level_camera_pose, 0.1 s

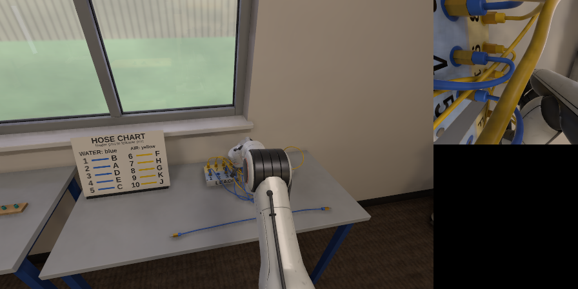R 226 695 917, 74 57 36, -41 -4 91, 0, tips 24 57 155, 27 75 156, 9 64 89, -14 61 80, -31 59 72. Base. Camera 774, 0 56 83, 100 0 0
R557674479574557536459496591000t500500500i500500500m500500500r500500500l500500500 B500500500

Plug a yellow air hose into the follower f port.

R557674479574557536459497591000t503517490i503484490m500500501r500500501l501499501
